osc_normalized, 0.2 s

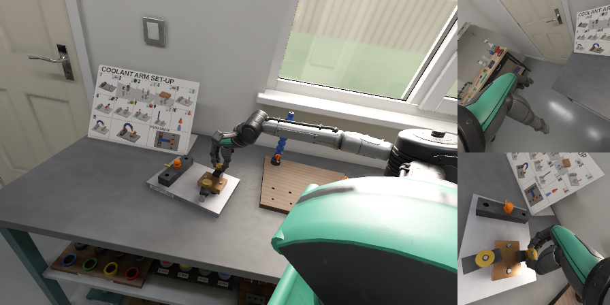R 447 -535 81, -1 -1 -100, 95 -30 -1, 19, tips 16 28 124, 25 61 125, 6 63 126, -10 41 57, -22 41 52. L 555 -38 488, 0 0 -100, -100 0 0, 96, tips 15 12 123, 21 -106 124, 4 -106 125, -13 -107 122, -28 -104 102. Base. Head -53 26. Camera 136 -74 487, 45 -72 -53, -79 -60 14

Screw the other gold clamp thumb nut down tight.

[0.005, -0.008, 0.001, -0.004, -0.004, -0.565, 0.92, 0.000, 0.000, 0.000, 0.000, 0.000, 0.000, 0.000, 0.000, 0.000, 0.000, 0.000, 0.000, -0.003, 0.010, -0.009, 0.000, 0.000, 0.000, 0.000, 0.000, 0.000, -1.00, 0.000, 0.000, 0.000, 0.000, 0.000, 0.000, 0.000, 0.000, 0.000, 0.000, 0.000, 0.000, 0.000, 0.000, 0.000, 0.000, 0.000, 0.000, 0.000, 0.000]
